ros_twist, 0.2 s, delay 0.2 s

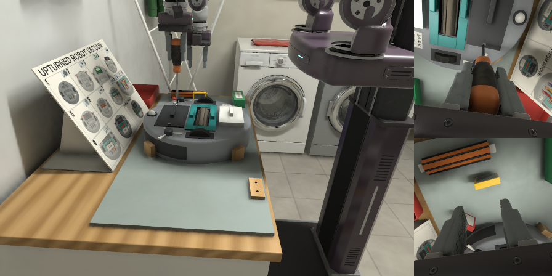R 459 -214 172, 0 0 -100, -100 1 0, 46. L 509 6 246, 0 0 -100, 100 0 0, 30. Base. Camera 386 914 436, 2 -89 -46, -100 -4 3

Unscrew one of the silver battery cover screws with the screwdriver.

right_twist: {linear: {x: 0.000, y: 0.000, z: 0.000}, angular: {x: 0.00, y: 0.00, z: 0.00}}
right_gripper: {position: 0.046}
left_twist: {linear: {x: 0.007, y: -0.001, z: 0.003}, angular: {x: 0.01, y: 0.01, z: -2.20}}
left_gripper: {position: 0.021}
cmd_vel: {linear: {x: 0.000, y: 0.000}, angular: {z: 0.00}}
